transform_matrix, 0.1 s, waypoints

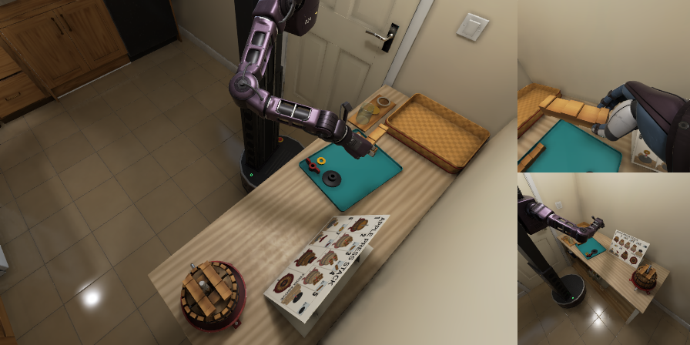R 517 -307 347, 14 64 -76, 98 -22 0, 24, tips 11 20 104, 19 56 106, 4 57 106, -8 36 47, -18 35 43. Base. Camera 551 -950 1066, -32 43 -85, 82 57 -2
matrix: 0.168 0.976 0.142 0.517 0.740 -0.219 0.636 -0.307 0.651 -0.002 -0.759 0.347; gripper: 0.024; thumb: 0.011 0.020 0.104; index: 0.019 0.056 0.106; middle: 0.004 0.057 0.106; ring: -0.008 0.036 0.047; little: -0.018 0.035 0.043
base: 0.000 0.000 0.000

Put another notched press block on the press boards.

matrix: 0.173 0.974 0.144 0.516 0.738 -0.225 0.637 -0.306 0.653 -0.004 -0.758 0.347; gripper: 0.010; thumb: 0.015 0.050 0.093; index: 0.018 0.039 0.101; middle: 0.004 0.044 0.100
base: -0.019 -0.077 0.000
